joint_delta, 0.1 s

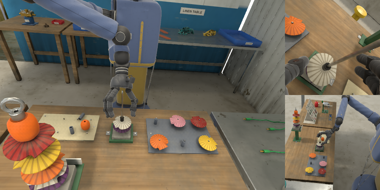R joints 116 27 -115 119 -64 -30 -128, 824 -43 146, 69 6 -72, 46 -81 37, 102, tips 0 -63 177, 15 61 178, -15 61 178. Torso joints 563. Base. Camera 1361 -14 655, -80 8 -60, 4 100 9

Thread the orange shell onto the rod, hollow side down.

R511501497518493502517501t500500500i500500500m500501500 T501 B500500500
